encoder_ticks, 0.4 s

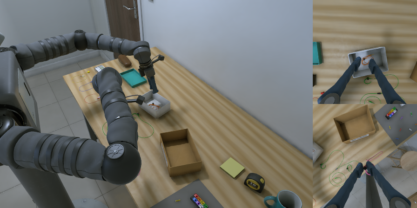R joints 96 47 -89 131 -134 117 -113, 422 -179 211, 18 -8 -98, -39 -92 1, 10. L joints 84 28 -88 76 -132 95 -162, 673 153 120, 21 -1 -98, -5 -100 0, 27. Camera 259 -847 917, 30 70 -64, 91 -42 -4
3136,2577,1037,3535,526,3379,767,10,3001,2362,1045,2910,543,3128,199,27

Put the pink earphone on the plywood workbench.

3031,2555,981,3458,453,3270,785,0,3001,2361,1045,2910,543,3128,199,27
